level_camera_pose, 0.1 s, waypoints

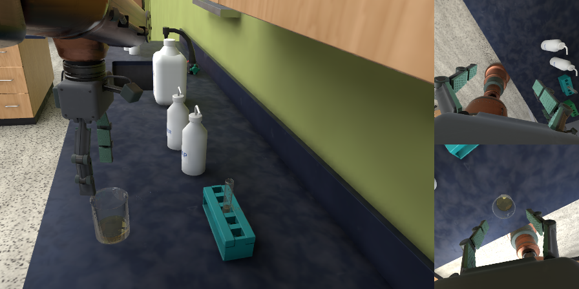R -203 344 512, 0 100 0, 1 0 -100, 100. L -385 91 936, 0 100 0, 87 0 -49, 138. Camera 508, 3 47 88, 100 -7 0
R449586378500600500501500400100 L404523484500600500587500451138

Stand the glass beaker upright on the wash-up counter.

done
